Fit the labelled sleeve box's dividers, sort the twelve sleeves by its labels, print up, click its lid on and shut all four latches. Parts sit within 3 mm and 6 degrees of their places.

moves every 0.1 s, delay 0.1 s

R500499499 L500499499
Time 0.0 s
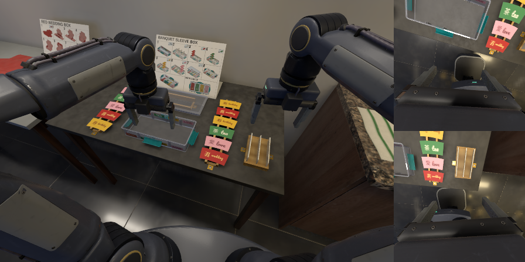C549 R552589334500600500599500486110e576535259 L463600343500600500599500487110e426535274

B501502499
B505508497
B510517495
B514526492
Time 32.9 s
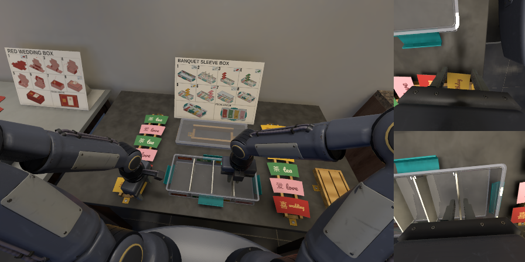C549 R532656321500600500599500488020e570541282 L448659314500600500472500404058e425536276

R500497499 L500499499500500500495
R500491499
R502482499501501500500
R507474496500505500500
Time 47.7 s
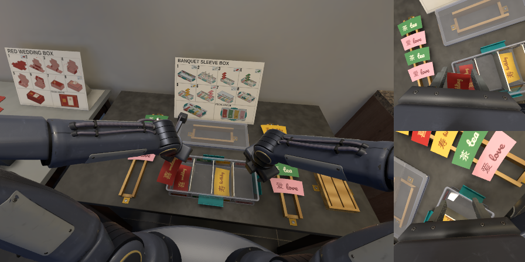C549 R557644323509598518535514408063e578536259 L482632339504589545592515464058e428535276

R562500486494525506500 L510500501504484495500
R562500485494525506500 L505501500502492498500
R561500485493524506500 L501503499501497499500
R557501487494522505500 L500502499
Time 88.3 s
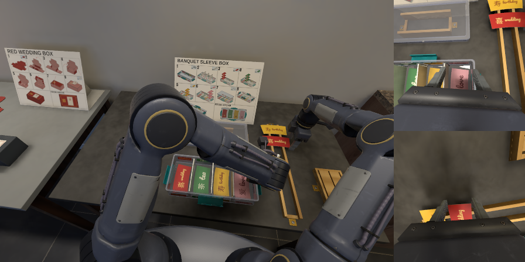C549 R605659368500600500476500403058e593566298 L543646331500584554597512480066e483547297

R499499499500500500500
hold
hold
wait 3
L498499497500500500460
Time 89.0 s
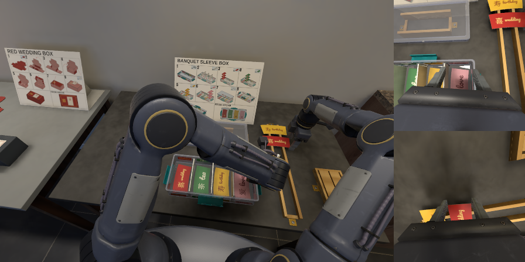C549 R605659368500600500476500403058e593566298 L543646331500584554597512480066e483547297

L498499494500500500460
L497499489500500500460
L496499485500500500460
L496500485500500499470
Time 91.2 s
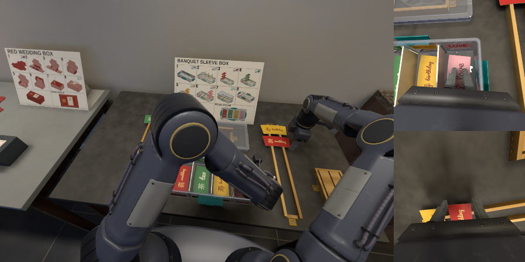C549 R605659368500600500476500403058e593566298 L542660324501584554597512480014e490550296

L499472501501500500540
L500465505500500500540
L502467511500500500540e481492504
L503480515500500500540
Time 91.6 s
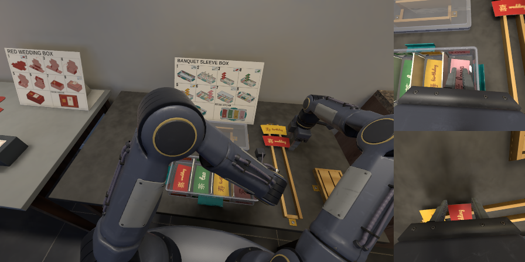C549 R605659368500600500476500403058e593566298 L542648326501584554597512480026e483546295

L503492514500500500529
L501498508
hold
hold
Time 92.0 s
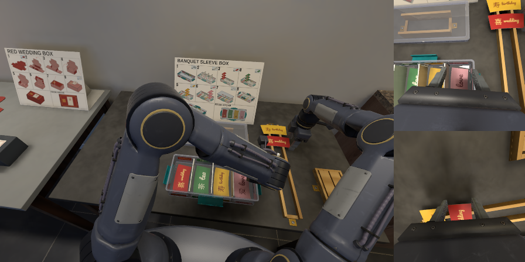C549 R605659368500600500476500403058e593566298 L543645331501584554597512480062e482546297

hold
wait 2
R498491499 L499496499
R495480498501498499500e500493493 L498492500
R484466495502494498500 L494493504500503501500
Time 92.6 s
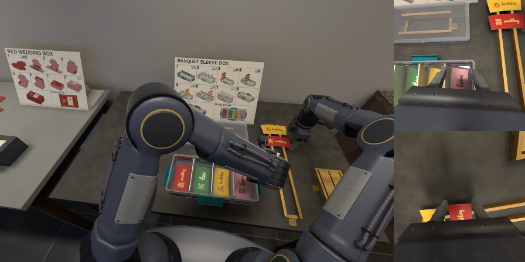C549 R605657368500600500476500403058e593564296 L543644331501584554597512480062e481546296

R471456492502490497500 L487496511498507502500
R455452489503485496500 L475498521496512504500
R444456486505480495500 L464499531495517505500
R441471484505478495500 L458500536494521506500
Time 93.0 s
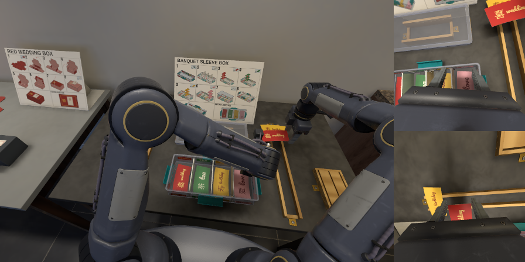C549 R590639364505600506495506400058e586550286 L536643338504587550593515467062e469544301

R438485484505477495500 L455500539493524507500
R437494485505477494500 L453500541493525507500
R437497484506477494500e487489491 L451500542493525507500
R438499484506478495500e488492495 L452500541493524507500
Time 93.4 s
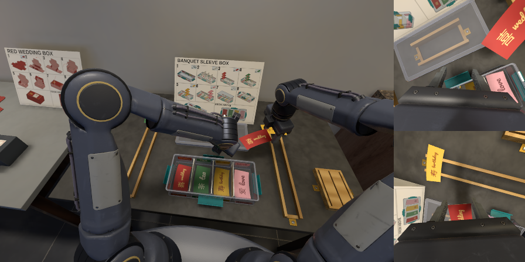C549 R564633358510598517530513405058e579543279 L517643355511592538574518435062e447546309

R438499484506478495500e485494499 L453500540493524508500
R437499485505477494500 L453500540493524508500
R438499485505477494500 L452500540494524507500
R438499484506477495500 L452500540493525507500e474527520
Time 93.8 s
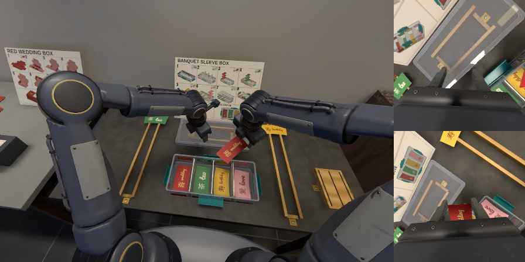C549 R537633352511595528561516422058e572541280 L496643373511597523545516412062e432555316

R437499484506478495500 L452500540493525507500e480530521
R438499484505478494500 L452500540494524507500e489530521
R437499484506477494500 L451500541494524508500e496531522
R439499484506478495500 L455502537494523508500
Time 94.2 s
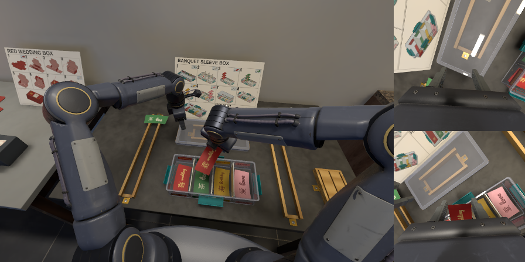C549 R510632345508592540585515449058e561540284 L475643391508599509509509401062e426568325

R441499484505479495500 L460506534495521507500
R454499487504483496500 L471514524496515505500
R467499491503487498500 L482521514498509503500
R483501495502493499500 L493519506500504502500
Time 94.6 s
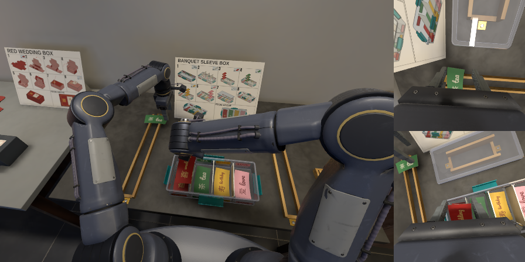C549 R488633339502588547596511476058e549541287 L460648404501600500482500402062e429580332

R494503497 L499511502
L501504500
R501501499 L501501499
hold
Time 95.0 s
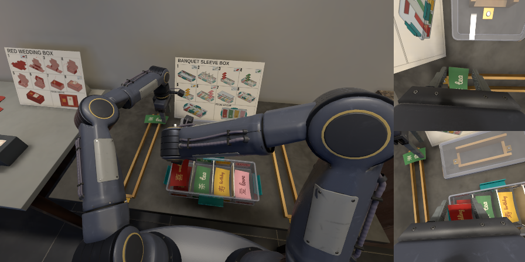C549 R484634339500588548597511479058e547542288 L459653405500600500480500402062e429581333

hold
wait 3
R502499499 L503499498
hold
R502500499
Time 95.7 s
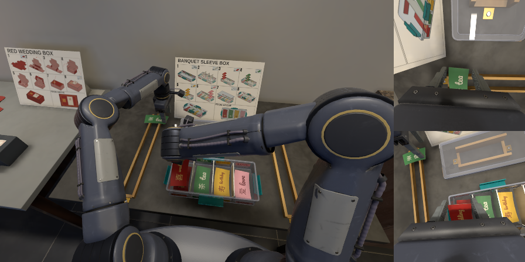C549 R485634339500588548597511479058e548542288 L459653405500600500480500402062e429581333

hold
hold
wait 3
R501502499e502503505 L500500499500501500500
R501506499 L500501500
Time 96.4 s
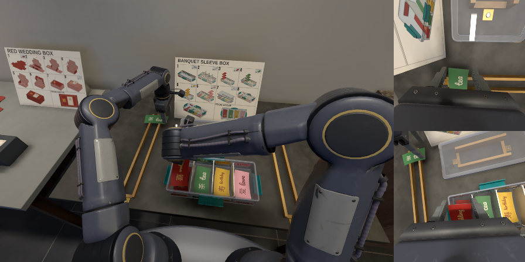C549 R485634339500588548597511479058e548542289 L459653405500600500480500402062e429581333

R501512499 L500505500
R501518499500499500500 L500508499
R501522499 L500511499499500500500
R500522499 L500511499
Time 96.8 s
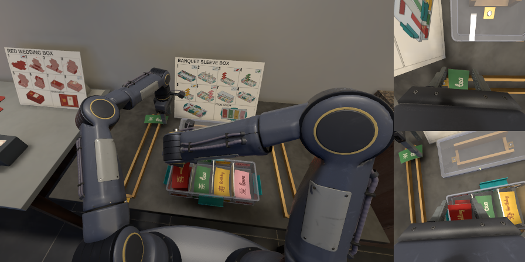C549 R485640339500588548597511480058e546544292 L459656405500600500479500402062e429583334

R500518498 L500509499
R501512498 L500505498
R501506499 L501501499
hold
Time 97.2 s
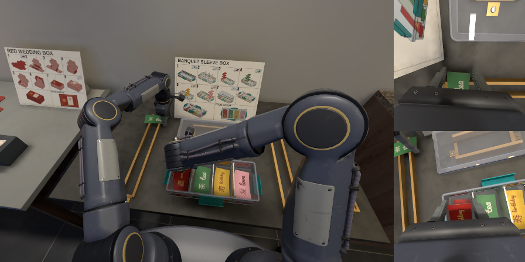C549 R485648339500588548597511480058e543546294 L459659405500600499479499402062e429584335

L501499499
hold
R501499499500500500510 L501499499501500500493
R501499499500500500508
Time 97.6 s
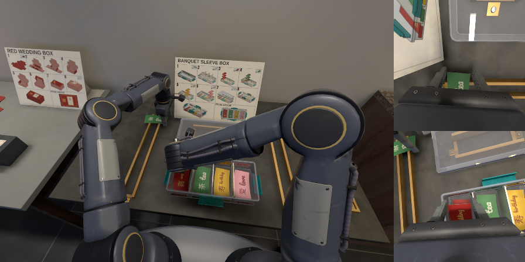C549 R485648339500588548597511480058e543546294 L459659405500600500479500402062e429584334

hold
hold
L500499499500500500494
hold
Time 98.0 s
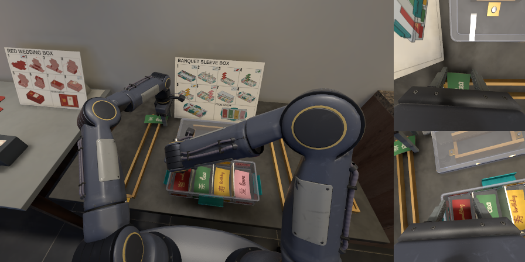C549 R485648339500588548597511480066e543546294 L459659405500600500479500402058e429584334

hold
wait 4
R500500496500500500460
R499500493500500500460
R498499488501500500460
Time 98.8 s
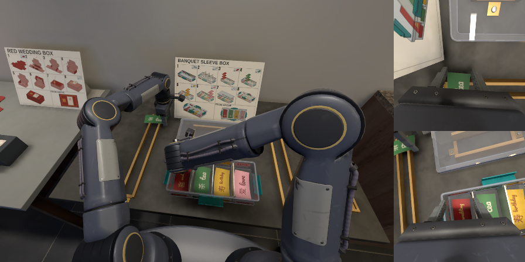C549 R485648338500588548597511480059e542546293 L459659405500600500479500402058e429584334

R498499484501500500460
R498499484500500500470
R498501486 L501499499
R499504491
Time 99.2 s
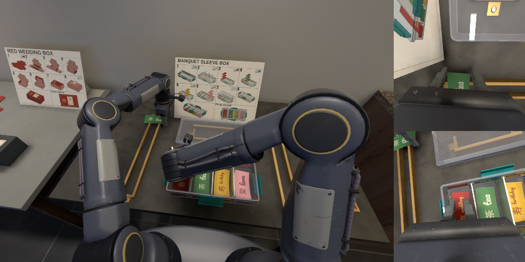C549 R484648332500588548597511480014e541544291 L459659405500600500479500402058e429584334

R500508495
R500515497
R500520498
R501520499
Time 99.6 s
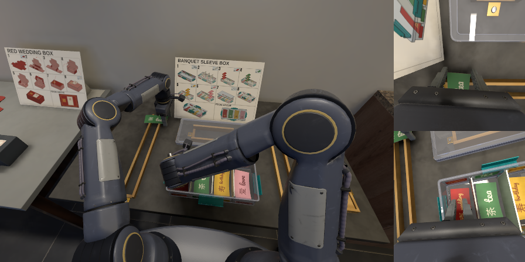C549 R483654330500588548597510480014e537546293 L459659405500600500479500402058e429584334

R501518500
R501513499
R501508499
R500503499
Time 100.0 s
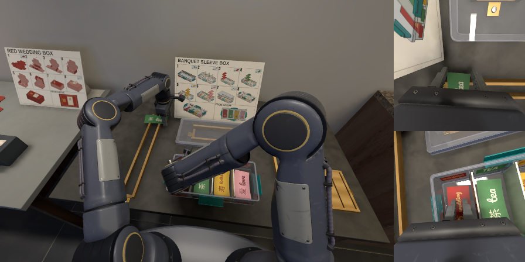C549 R484660330500588548597511480014e533549295 L459659405500600500479500402058e429584334

hold
R500501500
R500501501
hold
R501501501
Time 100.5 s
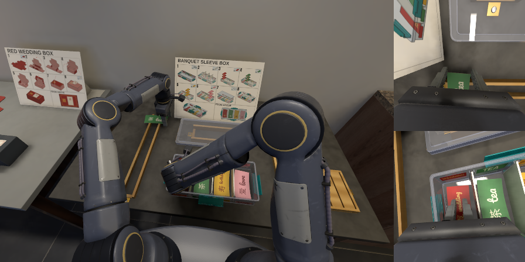C549 R483660331501588548597510480014e533549296 L459659405500600500479500402058e429584335

hold
R501498500
R501488500
R501475501500500501540e517492494
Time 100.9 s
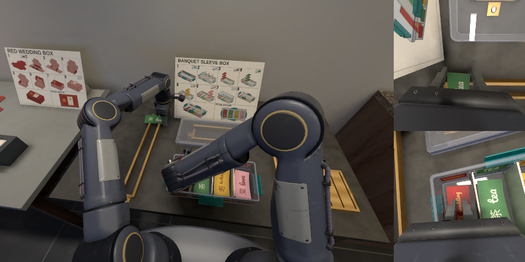C549 R484659331501588548597510480014e534548295 L459659405500600500479500402058e429584334

R502468507500500501540e522491494
R504471513500500500540e520493495
R504482516500500500540
R504492516500500500531
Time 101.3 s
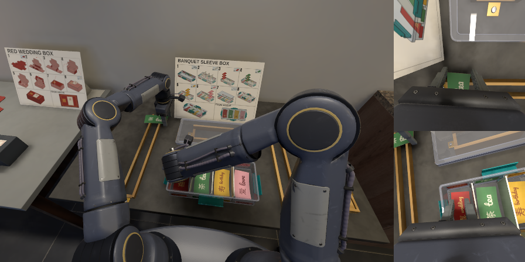C549 R484648335500588548597511480039e542545293 L459659405500600500479500402058e429584334

R504498510
R502499503
hold
hold
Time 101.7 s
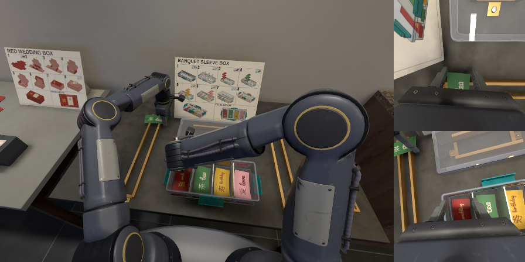C549 R485647339500588548597511480062e543546293 L459659405500600500479500402058e429584334

R500494499 L501492498
R501489499 L503483496500499500500
R507489501500502500500 L508471489502494499500
R515494504499505501500 L514463480503488497500e490472483
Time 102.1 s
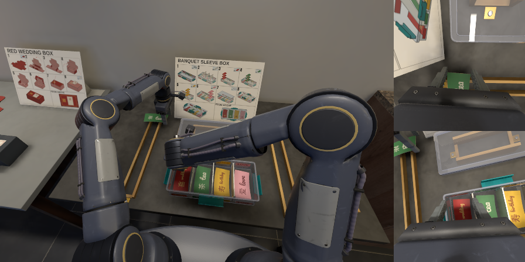C549 R486644339500588548597511479062e545544292 L461653403501600501483501401058e429579332

R529497510498510503500 L523458468505480495500
R543499515497515504500 L529459459506475494500
R554499519495518505500 L533465454507472493500
R559500521495520505500 L535474453508470492500
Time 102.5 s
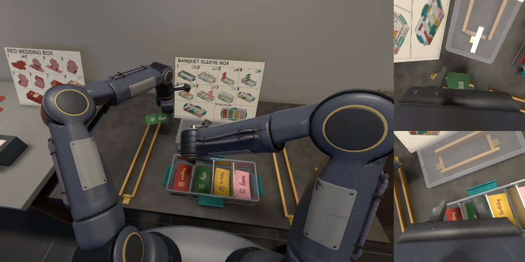C549 R503643346505590543590515459062e556543290 L472636387507599512519511402058e424560318

R561500523495521505500 L534487453507470492500
R560499522495521505500e531505499 L533495452507470491500
R561499523494521505500 L533498452508470491500
R561500522494521506500 L533498451508469492500
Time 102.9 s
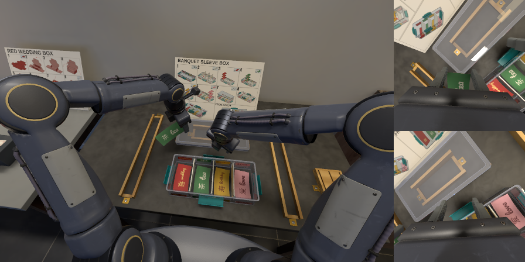C549 R529643356510594532571516432062e569545289 L486633367510595529561517422058e427546302

R559500522495521505500 L532499452507470492500
R559499522495521505500 L531499453507470492500e520486483
R559499522495521505500 L529498456507471492500
R560500523495521505500 L527498459507473493500
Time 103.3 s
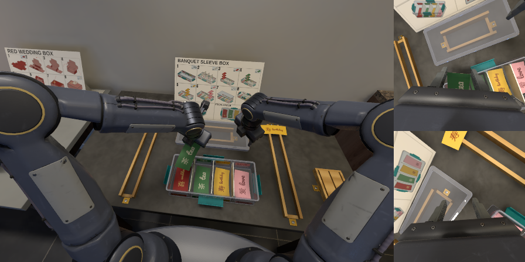C549 R555643365510597522545515412062e578549290 L499632348505590543589515458058e436539294

R559500522495521505500 L520499468505480495500
R558499521495520505500e518521514 L512501480503487497500
R558499522495521505500e518525517 L505502490501493498500
R558500522495521505500 L501503496
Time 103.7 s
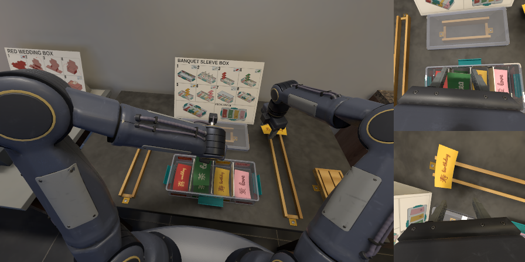C549 R580643375507599511514509401062e585557296 L505632338500588548597512479058e443537292

R557500522495521505500 L499502499
R555501522495520505500
R545508518497516503500
R531516512498511502500
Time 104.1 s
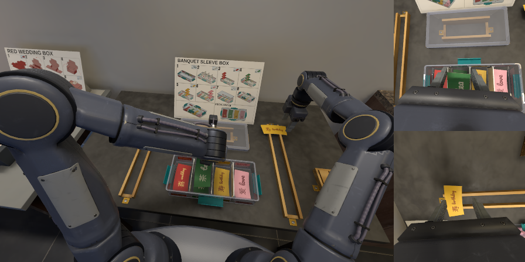C549 R603645384501600502486502401062e589573306 L505633338500588548597512479058e443537292

R518519506499507501500
R507519503
R501510501 L499500499
hold
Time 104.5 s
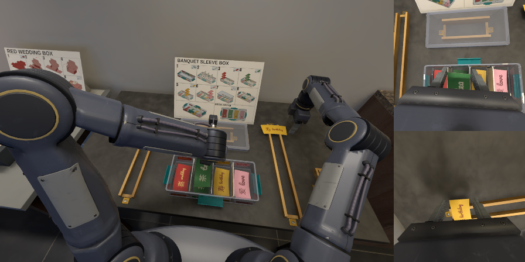C549 R608652386500600501479501402062e590580310 L505633338500588548597512479058e443537292

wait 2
R499499499
hold
R499499499
L498500499
hold
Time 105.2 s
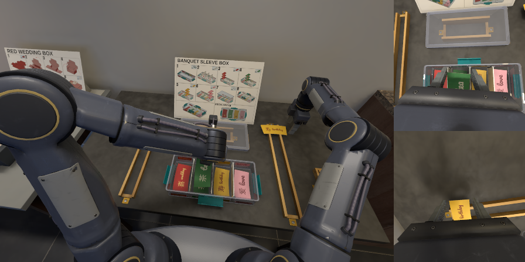C549 R608652386500600501480501402062e590580310 L505633338500588548597512479058e443537293

hold
hold
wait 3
R499500500 L498502499
R498502500499500500500 L497505498
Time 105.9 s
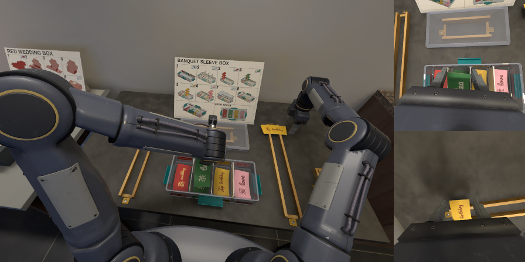C549 R608652386500600501480501402062e590580310 L505634338500588548597512479058e443537293

R498505500 L497511498501500500500
R498509499 L498517498
R499512499 L498522499
R499512499 L499523499
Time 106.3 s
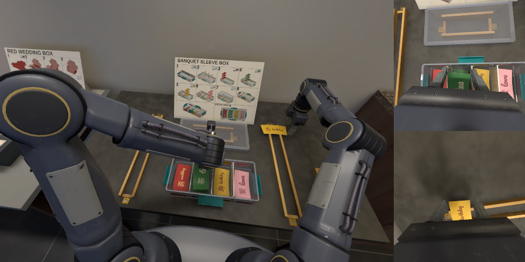C549 R608656387500600500480500402062e590582311 L504641337500587549597512479058e446539296

R499509499 L499520499
R499505499 L500513498
L499507499
hold
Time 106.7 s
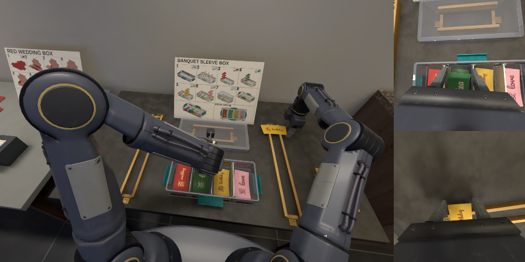C549 R608659386500600500480500402062e590583312 L504647337500587549597512479058e450540299

hold
R500499499500500500492 L499499499500500500510
L500500499500500500508
R499499499
hold
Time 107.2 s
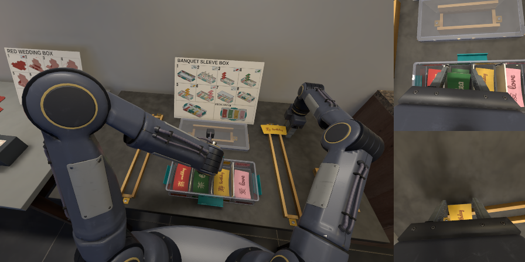C549 R608659386500600500480500402060e590583312 L504648337499587549597512479063e451540299

hold
hold
R499499499500500500495
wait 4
R498498499
hold
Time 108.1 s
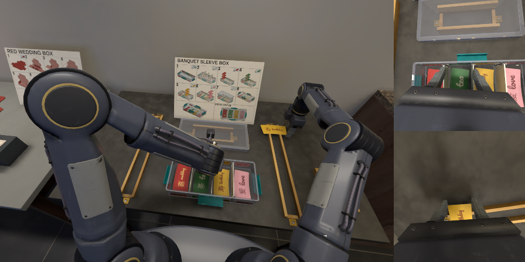C549 R607659386500600500480500402058e590583312 L504648337499587549597512479066e450540299

L499499499
hold
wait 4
R498491498 L499492500
R495480497501498499500 L498486500
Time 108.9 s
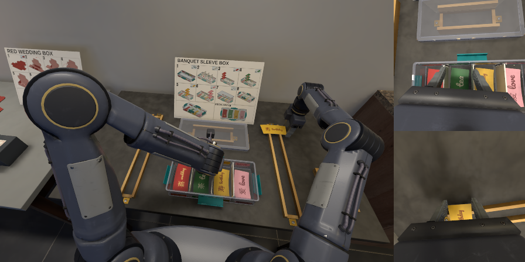C549 R607659386500600500480500402058e590582311 L504647337499587548597512479066e450540298

R486465491502493498500 L496484504499504500500
R476455484503487497500e498458475 L492488510498509502500
R463452476505481495500e496448464 L486494520496516504500
R453456470506476494500 L480498529493524506460e471508509
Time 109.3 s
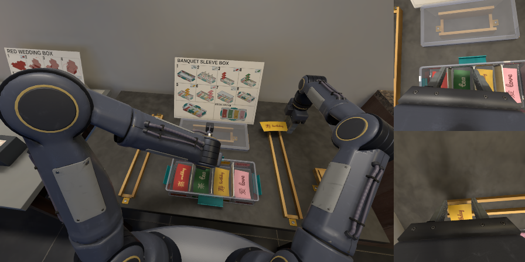C549 R600644382504600504494504400058e589565301 L502642341502589546594514470066e442539297

R450471467506474493500 L476500534492528507460e467513514
R450485468506474494500 L475500535492529507460e469516516
R448494467507473494500 L473501537492531508463
R447497466507473493500 L472501538491533509500
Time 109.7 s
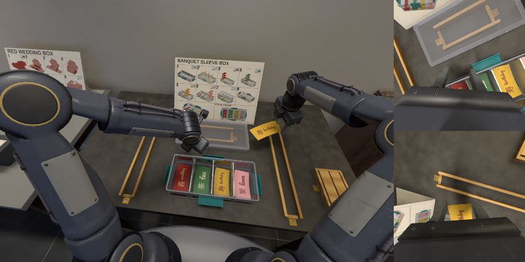C549 R579633368510598517532513406058e585548283 L492642356509594533573516433036e429546303

R447499465507473493500 L472500539491533509500
R447499466506472493500 L472500539491533508500
R445499465506471493500 L471500539491533508500
R444499465507472493500 L470501539492533509500
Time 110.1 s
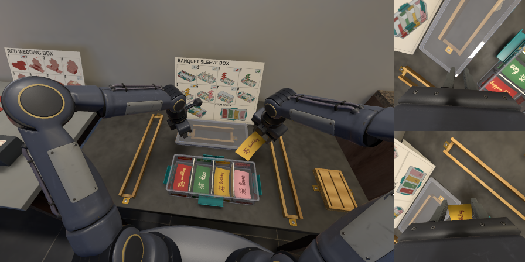C549 R556633354510594532569516430058e580540272 L480642373509599514530511405020e423558315

R446499466507473494500 L475508533493529508500
R447499466507473494500 L480516527494523506500
R453499469506476494500 L487521518496515504500
R463499476504481495500 L493521509499508503500
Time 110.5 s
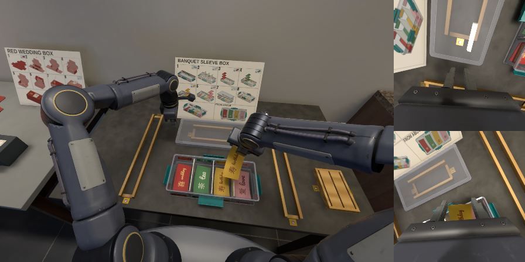C549 R533632340504589545593514465058e575537266 L470647386502600501492501400020e424570325

R477501485502489498500e498500504 L498514502e499510506
R489503492501494499500 L500505500
R497503497
R499502499
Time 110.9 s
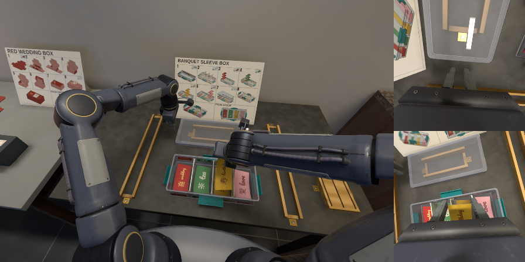C549 R524633335500588548597511480058e575537267 L469653388500600500488500401020e424572327

R500501499
hold
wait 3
R501499499
L501499499
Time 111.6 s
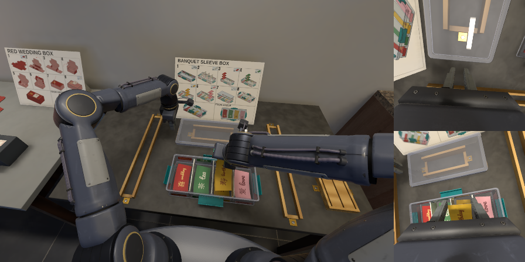C549 R524634335500588548597511480058e575537268 L469652388500600501488501401020e424572327

R501500499
hold
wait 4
R501502499
R501506500501500501500
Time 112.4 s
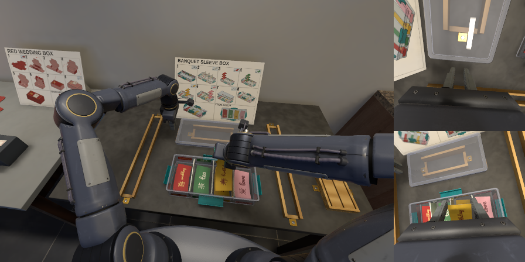C549 R524634335500588548597511480058e575537268 L469652388500600501488501401020e424572327

R501512500
R501517499
R500522499
R500523499
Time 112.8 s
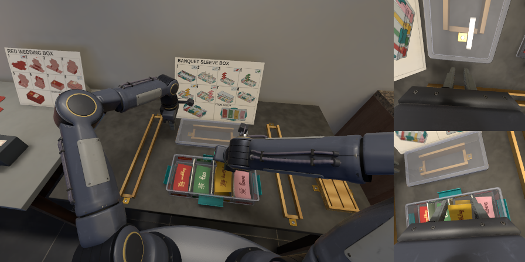C549 R525640335500587549597512480058e573538273 L469652388500600501488501401020e424572327

R500518499
R500512499
R500507499
R500502499500500500510
